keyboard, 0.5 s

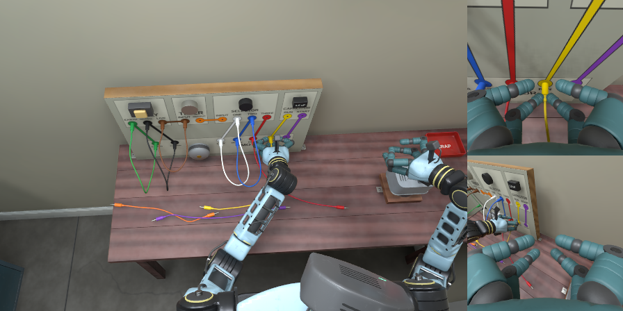R 432 855 465, -49 42 76, 84 0 55, 25, tips 19 -21 109, 19 21 110, -19 17 131, -19 -16 131. L 129 1059 604, -5 48 88, 100 0 5, 25, tips 19 20 109, 19 -21 109, -19 -9 131, -19 9 131. Base. Camera 1996, 0 89 46, 100 0 0

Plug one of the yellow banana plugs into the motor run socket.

R> w1 L> f1 s5 x1 middle 0 2 -3 ring 0 -5 -4 B 1 0 0.0
